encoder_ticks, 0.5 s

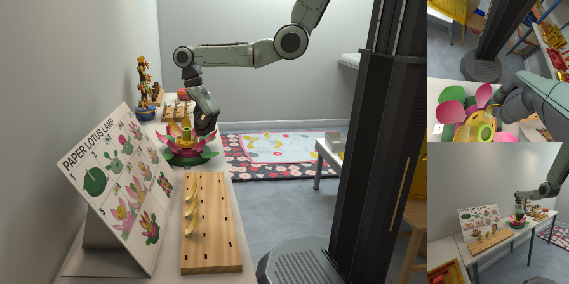R joints 25 16 71 6 -104 -166, 478 -191 115, 27 -18 -95, -73 60 -32, 0, tips 19 48 148, 31 62 150, 8 64 149, -14 51 67. Torso joints 834. Base. Camera 638 878 517, -18 -91 -38, -98 19 0
2338,2226,2860,2115,862,156,0,19,48,148,31,62,150,8,64,149,-14,51,67,834,0,0,2048

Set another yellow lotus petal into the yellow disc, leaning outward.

2337,2232,2841,2115,876,156,1,19,46,149,31,65,150,8,67,150,-14,51,67,834,0,0,2048
